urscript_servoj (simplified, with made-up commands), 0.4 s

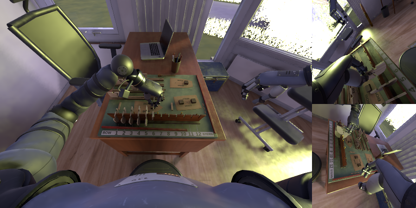R joints 77 101 -63 121 117 -67 -29, 383 -368 251, 0 0 -100, 65 76 0, 20, tips 15 29 125, 24 64 125, 6 64 125, -10 40 66, -21 39 60. L joints 56 28 -51 115 80 -85 -17, 422 11 159, -1 1 -100, 1 100 1, 0, tips 15 -39 124, 24 -53 126, 6 -54 126, -10 -43 56, -22 -42 51. Torso joints 607. Base. Head 0 54. Camera 133 0 568, 58 0 -82, 0 -100 0
right: servoj([1.3466, 1.7641, -1.1052, 2.1173, 2.0438, -1.1762, -0.5127])
right: rq_move(202)
right: set_thumb([0.015, 0.029, 0.125])
right: set_index([0.024, 0.064, 0.125])
right: set_middle([0.006, 0.064, 0.125])
right: set_ring([-0.010, 0.040, 0.066])
right: set_little([-0.021, 0.039, 0.060])
left: servoj([0.9691, 0.4832, -0.8852, 2.0069, 1.4008, -1.4863, -0.3024])
left: rq_move(254)
left: set_thumb([0.015, -0.039, 0.124])
left: set_index([0.024, -0.053, 0.126])
left: set_middle([0.006, -0.054, 0.126])
left: set_ring([-0.010, -0.043, 0.056])
left: set_little([-0.022, -0.042, 0.051])
set_torso([0.607])
set_base([0.000, 0.000, 0.0000])
set_head([0.0008, 0.9500])

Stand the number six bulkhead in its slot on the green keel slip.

right: servoj([1.3468, 1.7640, -1.1047, 2.1182, 2.0434, -1.1764, -0.5113])
right: set_index([0.023, 0.065, 0.125])
right: set_middle([0.006, 0.064, 0.126])
left: servoj([0.9284, 0.5073, -0.8653, 2.0250, 1.3906, -1.4409, -0.3049])
left: rq_move(255)
left: set_thumb([0.017, -0.051, 0.119])
left: set_index([0.022, -0.046, 0.123])
left: set_middle([0.005, -0.047, 0.122])
left: set_ring([-0.011, -0.043, 0.055])
left: set_little([-0.021, -0.041, 0.052])
set_base([0.000, 0.000, -0.0002])
